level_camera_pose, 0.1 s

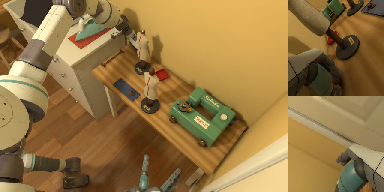R 74 908 219, 41 -12 90, 91 -1 -41, 119, tips 21 -14 152, 30 130 154, 6 130 155. L -35 1144 1087, 16 97 20, -78 0 62, 19, tips 22 -37 153, 33 -76 154, 9 -77 154. Base. Camera 1930, 0 85 53, 100 0 0
R519727305541488590591499459119t500500500i500500500m500500500 L491786522516597520422500562019t500500500i500500500m500500500 B500500500

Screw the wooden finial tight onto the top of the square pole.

L491784522516597520422500562003t501491498i500504499m499505498
